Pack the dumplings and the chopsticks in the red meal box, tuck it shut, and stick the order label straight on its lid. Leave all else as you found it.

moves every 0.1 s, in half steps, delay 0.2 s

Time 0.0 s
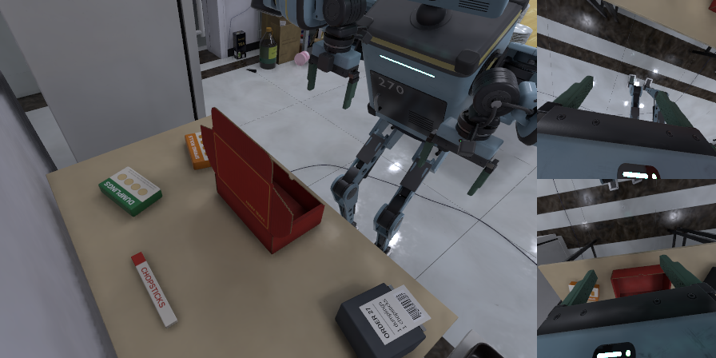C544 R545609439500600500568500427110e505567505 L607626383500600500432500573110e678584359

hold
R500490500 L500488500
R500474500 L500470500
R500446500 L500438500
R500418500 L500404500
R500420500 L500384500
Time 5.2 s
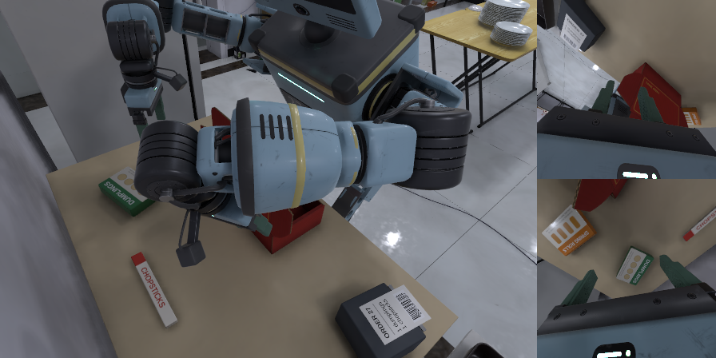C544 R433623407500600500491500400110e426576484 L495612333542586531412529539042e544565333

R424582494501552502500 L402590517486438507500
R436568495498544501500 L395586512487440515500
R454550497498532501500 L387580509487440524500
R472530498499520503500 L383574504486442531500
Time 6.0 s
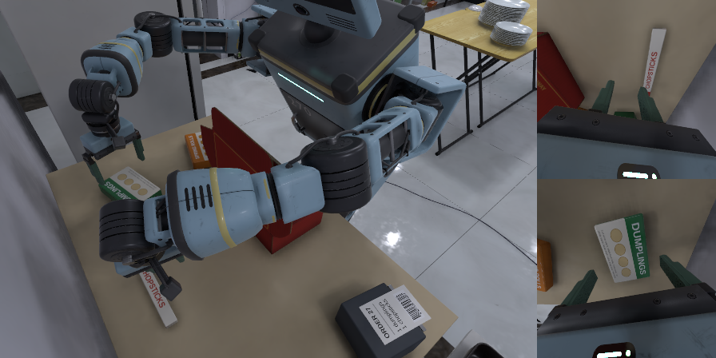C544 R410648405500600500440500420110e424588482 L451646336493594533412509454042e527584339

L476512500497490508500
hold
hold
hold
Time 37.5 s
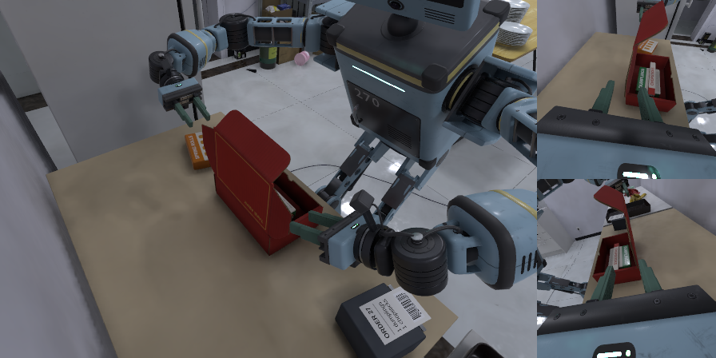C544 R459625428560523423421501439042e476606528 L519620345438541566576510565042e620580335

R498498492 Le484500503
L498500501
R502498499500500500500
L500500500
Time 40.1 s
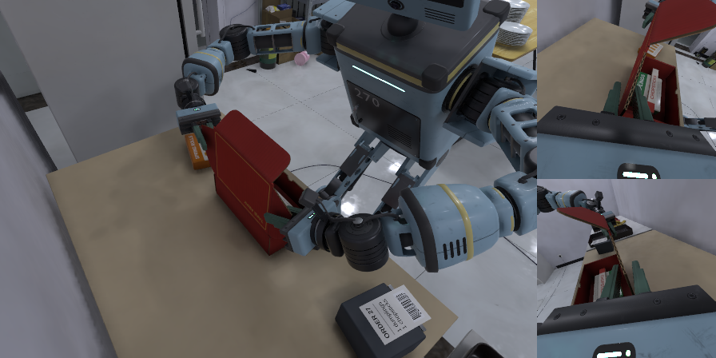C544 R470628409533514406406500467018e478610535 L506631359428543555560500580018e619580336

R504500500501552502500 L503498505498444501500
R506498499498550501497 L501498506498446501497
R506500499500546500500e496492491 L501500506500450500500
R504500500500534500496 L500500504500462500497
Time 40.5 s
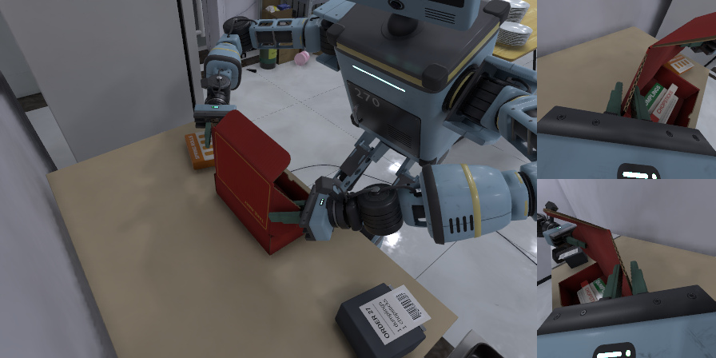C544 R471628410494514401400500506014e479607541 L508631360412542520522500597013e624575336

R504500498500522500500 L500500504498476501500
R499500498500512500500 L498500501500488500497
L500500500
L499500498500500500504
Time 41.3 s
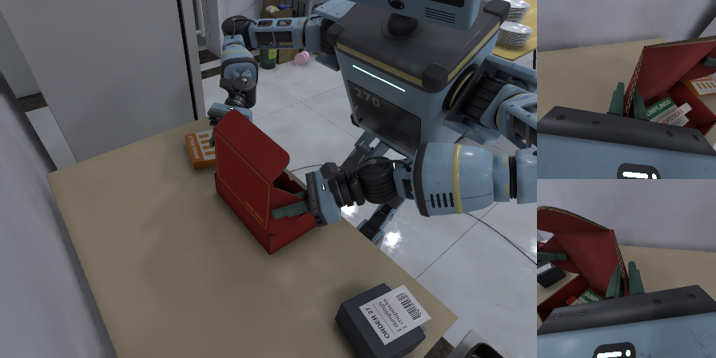C544 R472628410471514405404500529009e478607538 L508631360409542498498500600010e622574337

R500502500500500500540 L501500502500500500540
R500502500500500500540 L501500502500500500540
R500500500500500500540 L500500500500500500540
R502498499500500500540 L500500500500500500537
R500500500500502500532
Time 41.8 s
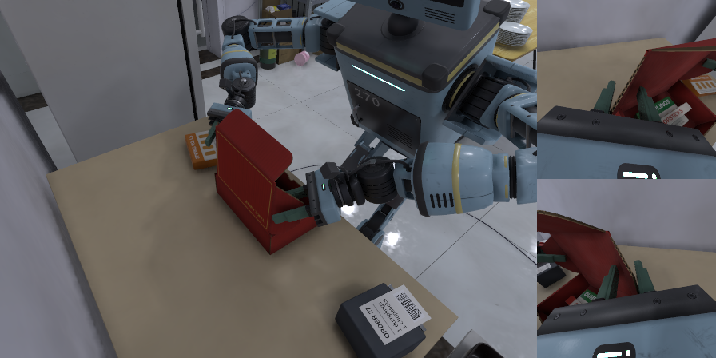C544 R472628410472514405404500529044e478607539 L508631361409542498498500600053e622574337

hold
R500500500
hold
R500500500500498500500
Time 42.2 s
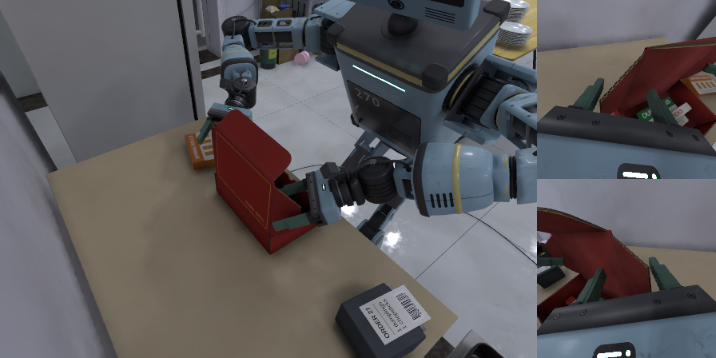C544 R472628410471514405404500529076e478607538 L508631361409542498498500600075e622574337

R499500498500496500500 L497500499501502502500
R498500496500494500500 L496498500502506504500
R498500490497484499500 L491498500503518507500
R496498486497472499500 L485496501504528514500
R493500486497462499500 L482498500505536515500
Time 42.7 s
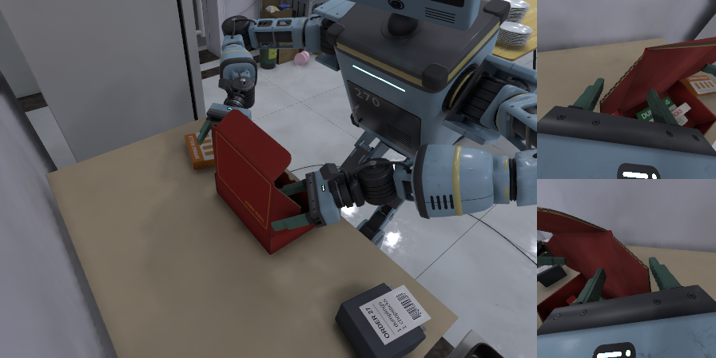C544 R472628409475514404403500525076e478608539 L507630361409541502502499600075e623577336

R494500483497458499500 L482496500508540516500
R494502483497456499500 L484496499509542518500
R494500483497456499500 L484496499509540518500
R495500485498456501500 L484496499509540518500
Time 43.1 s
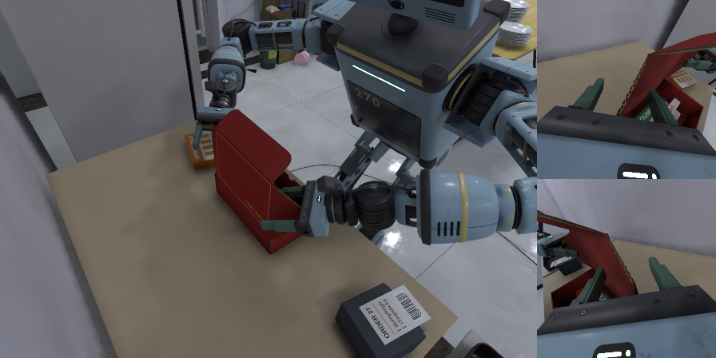C544 R471628406503512401400501497076e478612536 L503629361409529529529496596075e625594333

R496498486496458500500 L485494501507540519500
R500500487496462500500 L486496504507538519500
R507500486497468499500 L486496509507532514500
R515498489500480500500 L492498517504522509500
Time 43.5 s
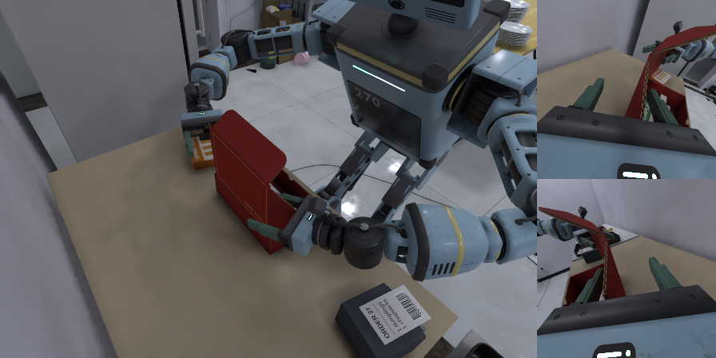C544 R469628403534509406406500466076e477616525 L500628360419516556556498583075e618607335

R524500491500492500500 L497498526503512505500
R534502493500498500500 L501500535
R537504494 L503502540500502500500
R536504492500500500500 L501502539
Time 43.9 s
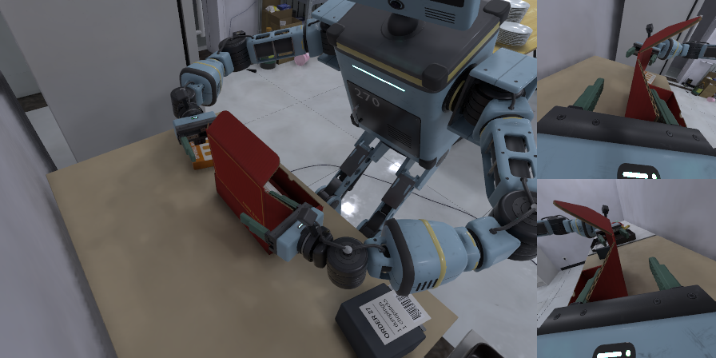C544 R473627401546508411411500454076e477617521 L499628363427509567568500574075e614609336

R535504490 L499502540
R534502488 L496502539
R531502486 L495502536
R521500488500500500500 L495500527500502500500
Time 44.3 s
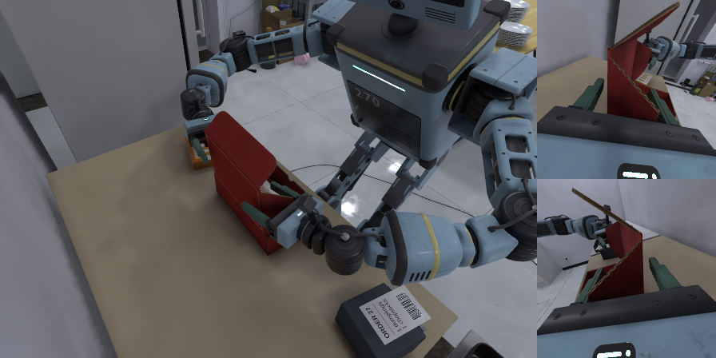C544 R480627399546508412411500454076e477618522 L500628371427509568568500573075e615610336

R512500492 L496500520
R505500496
hold
hold
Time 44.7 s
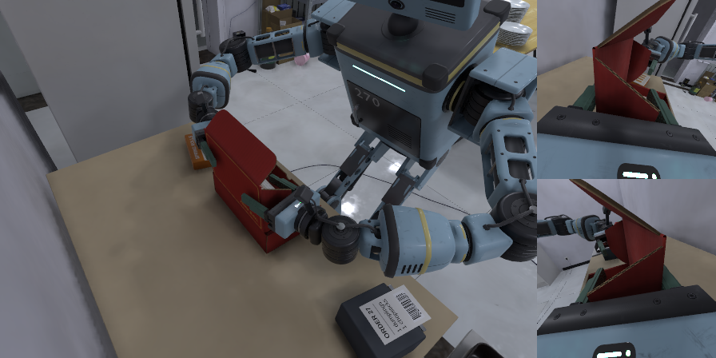C544 R484628397546508412411500454076e477618521 L499628375428509568569500573076e614610337

R504500498500498500497 L498500505502500499497
R506500495 L495500509
R509500491500500500497 L493500514499500498497
R512500488 L492500517
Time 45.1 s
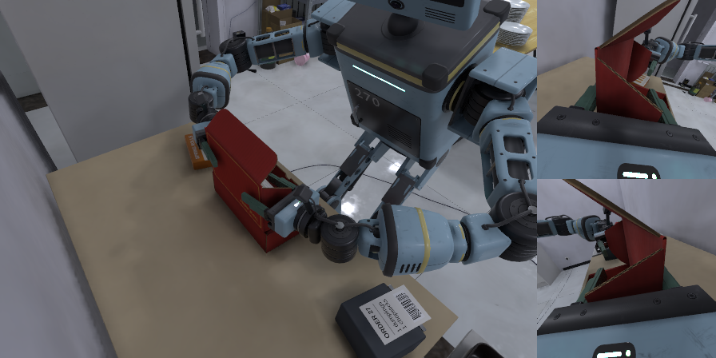C544 R485628397547508412412500453073e477618521 L498628376427508568569500573073e613611337

R513500485500500500497 L491498518500500500497
R513500485 L489498519
R515500484503498501497 L489500519500502500497
R513500485 L490500516
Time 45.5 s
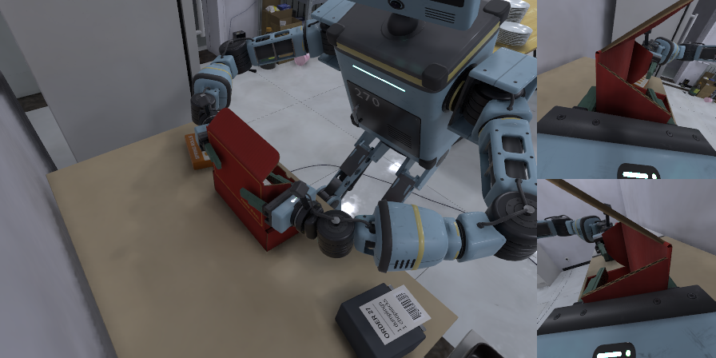C544 R487627394546508412412500453068e477619519 L497628379427508568568500573067e612611337

R508500489500500500497 L494500510499500498497
R510500493498500501500 L496500511498500501500
R514502498496498506497 L501502513495500504497
R519504502494498511500 L508504516492502511500
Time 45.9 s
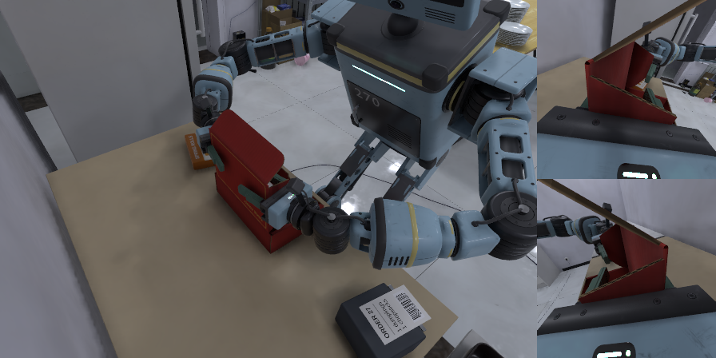C544 R488627393546508412411499454064e477619518 L496628380427508568568500573062e611611338

R525508506489498519497e502508510 L513506523485502516497
R528510509484498523500 L516510525482502522500
R531514510483498526500 L520512528481502525500
R531516510483496526500 L519516526481502525500
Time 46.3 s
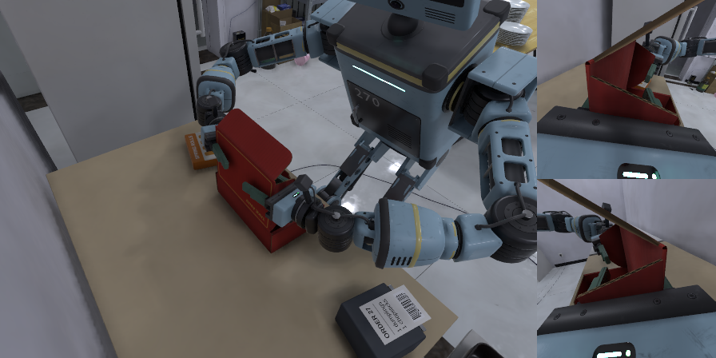C544 R491628395545505411412484455060e478621521 L499629382426506567567516573060e614615337

R531520510483496526500 L517518527481504525500
R528522509483498526500 L517520527481504525500
R528524509483498526500 L516522525481502525500
R528526507482496524500 L515526526482502524500
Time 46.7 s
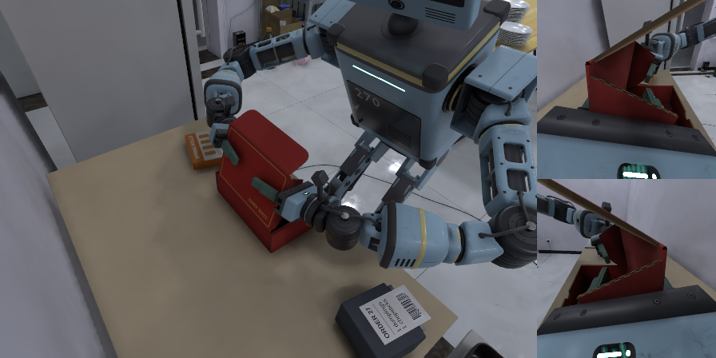C544 R496631399544502410418461459060e481628526 L503631386426501567562539568060e619622338

R525528506482496524500 L514526524483502521500
R524528504485498520500 L511526524484502518500
R518524500490498516500 L507522519489502514500
R514518498495498509500 L501518517493502508500
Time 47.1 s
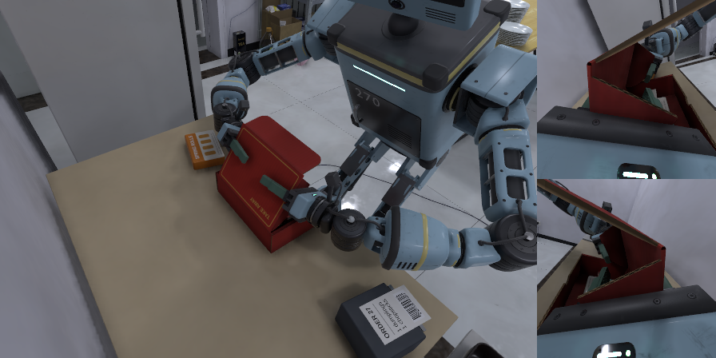C544 R500634402544497410427440466060e485635528 L507635389426497567553559561060e623629340

R510512493499498503500
R507510492 L494508511502502499500
L494508511
hold
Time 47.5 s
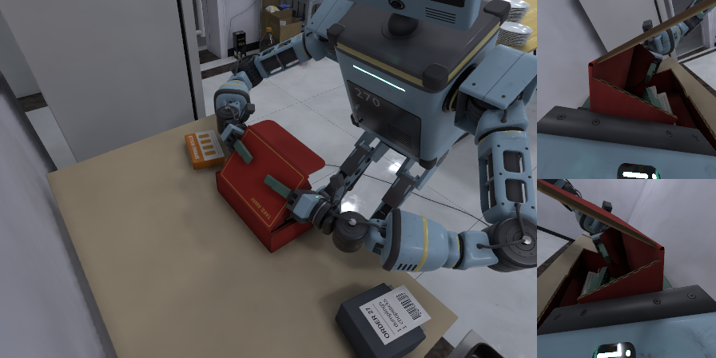C544 R501636403545496411431435468060e486637529 L508636389426496567549564558060e624632341

R505508491503498496534
hold
hold
hold
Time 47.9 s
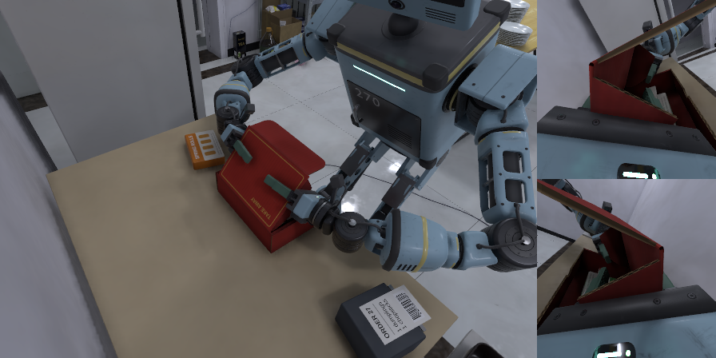C544 R501636403545496411430436468078e486638529 L508636390426496567549565558059e624632341

hold
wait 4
R501506497
R497506508
R486506527
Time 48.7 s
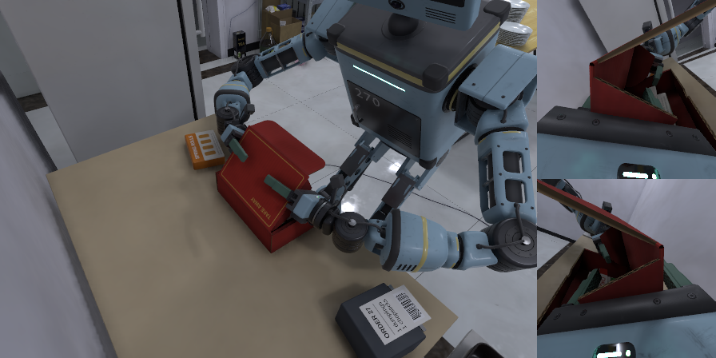C544 R501636403545496411430436467094e486638529 L508636390426496567549565558059e624632341

R476504547
R467500562503500501500e503478554
R462492569505500502500e499464558
R455478563514498502500e490444549
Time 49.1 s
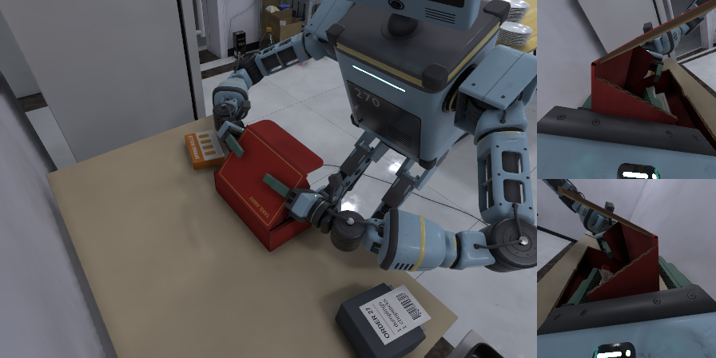C544 R496637412545497411430437466094e487635537 L508637391426496568550564558059e623632341

R451460552525494502500
R457440531537492503500e473420508
R460428514547492502500e470428483
R473424495555494500500e466436456
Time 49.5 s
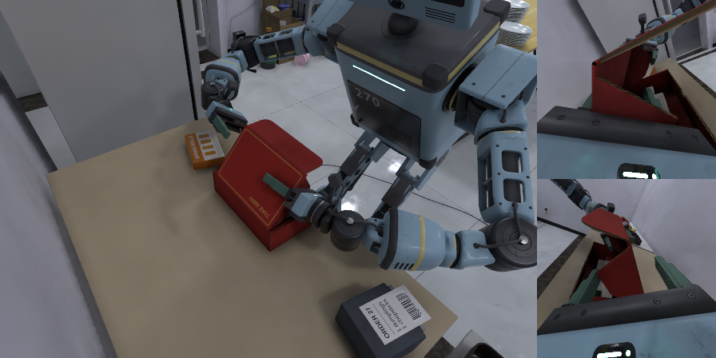C544 R487629423549514414433443453094e484621545 L507637391427496568550564558060e623631341

R492428479560496501500e464448424
R513438463565500498500e467442405
R536454450568506494500
R557474447570512494500
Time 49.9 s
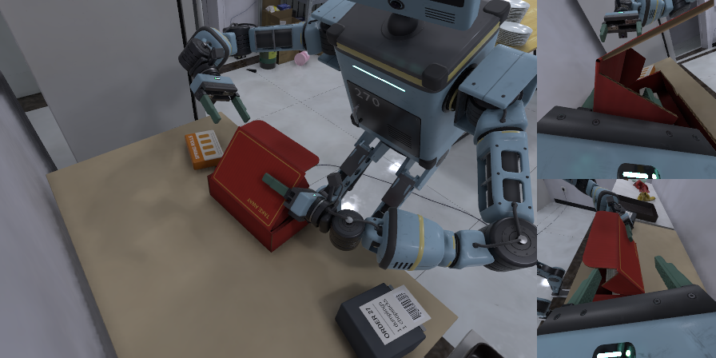C544 R485614420551550430435468431094e476608530 L507637391427497568551564558060e623631341

R569496450571518495500
R570510456563520497500
R563518464552518498500
R546518476539514497500
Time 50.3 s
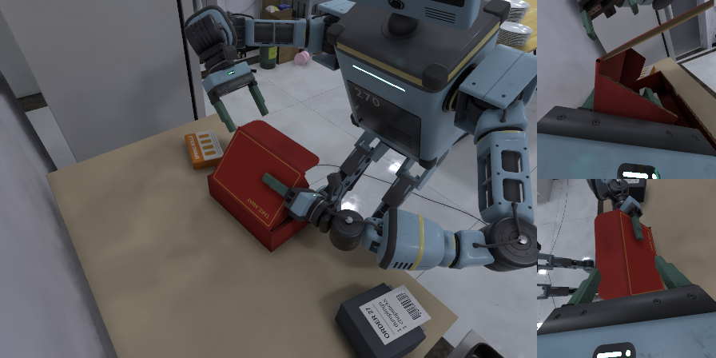C544 R499611409547578457427506432094e475593506 L507637391427497568551564558060e623631341

R531512486523510498500
R516506492513506499500
R507502497
hold
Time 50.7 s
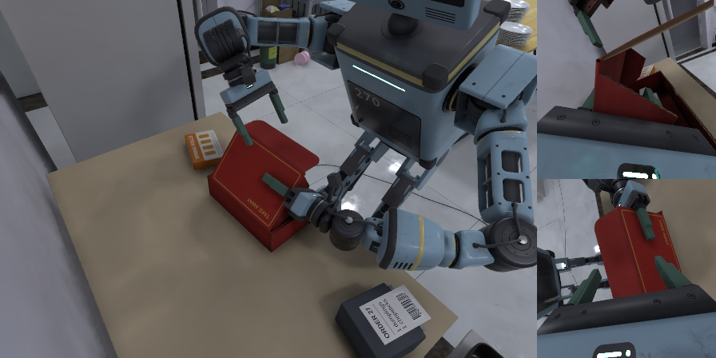C544 R506614405544585471422521441094e477588496 L507637391427497568551564558060e623631341

hold
R500502500500500500476
R503510496500496500500
R506520493498492501500
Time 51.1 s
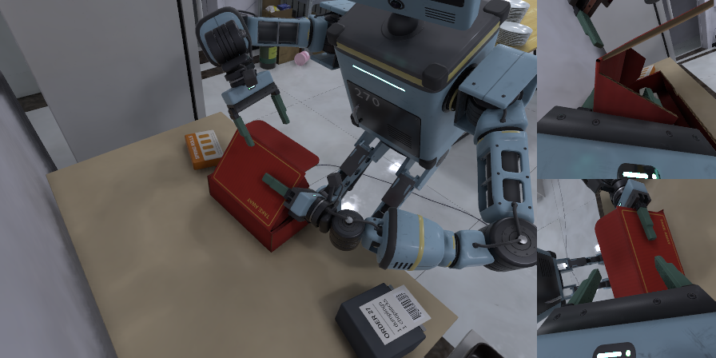C544 R507614405544585471422521441086e477588496 L507637391427497568551564558060e623631341

R509534491495488504500
R513542490493486508500e500512496
R506540490486490518500
R502534495480496523500
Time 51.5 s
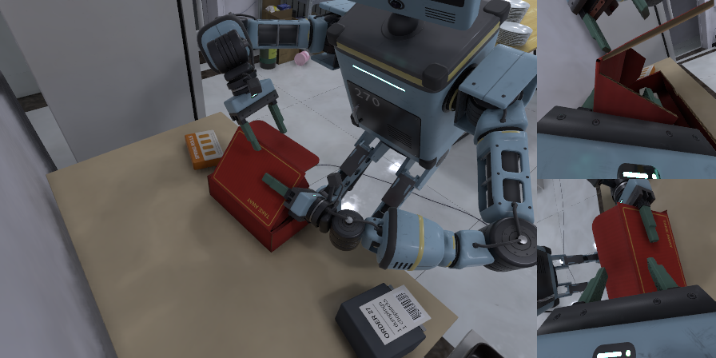C544 R508621404544585472426517434070e477591494 L507637391427497568551564558060e623631341

R497530495484500518500
R495530494492500511500
R491528491498500501500
R489530490503500496500
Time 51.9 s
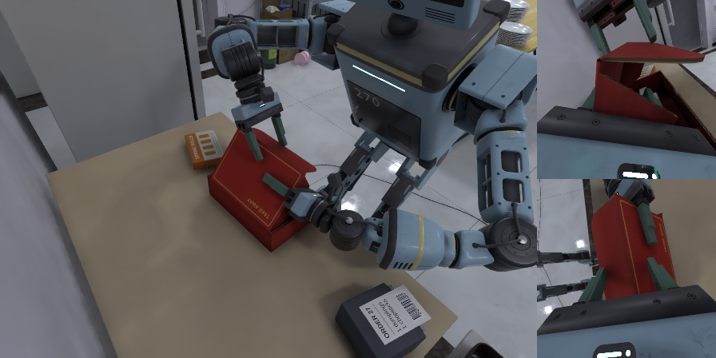C544 R508627402534587463427499432070e476593498 L507637391427497568550564558060e623632341

R486526489507500492500
R488524488510500489500
R489520490509500491500
R492514493506500495500
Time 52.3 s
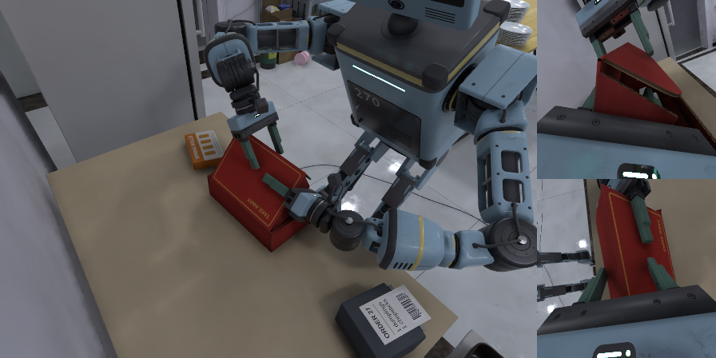C544 R506632400539586467427507432070e477596495 L507637391427497568550564558060e623632342

hold
R497508499502502499497
R497508499500502500496
R500508500500500500500
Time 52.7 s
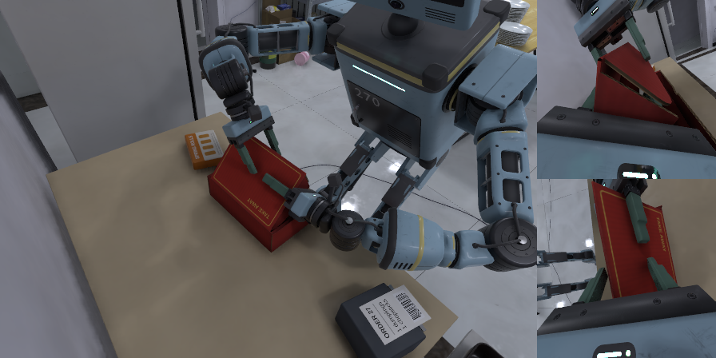C544 R505633399541586469427510432069e477597493 L508637391427497568550564558060e623632342

R500506500
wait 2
L500502496501500497534
hold
L501500497
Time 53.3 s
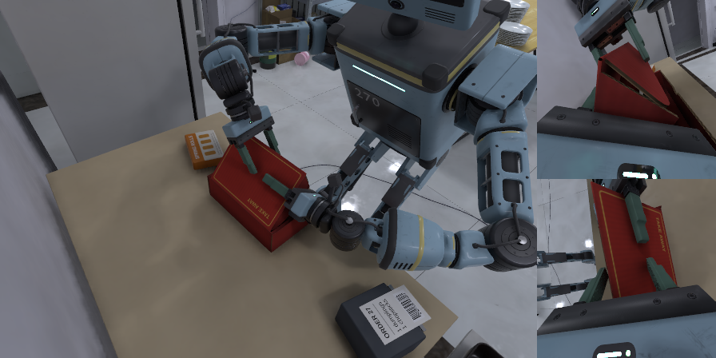C544 R505633399541586469427510432068e477597493 L508637391426497568550564558067e623632341

R500506500502500499503
hold
hold
R499504498502500499497
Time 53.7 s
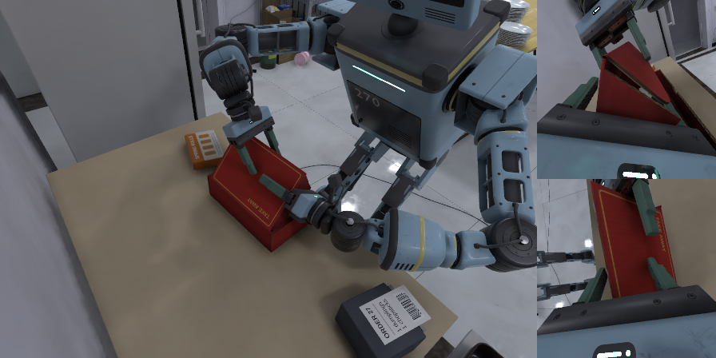C544 R505634399540586469427510432071e477597493 L508637391426497568551564558094e623631341

L498500501
R500504500500500500490 L503500496
L511500490
R501502502502500499508 L525502477
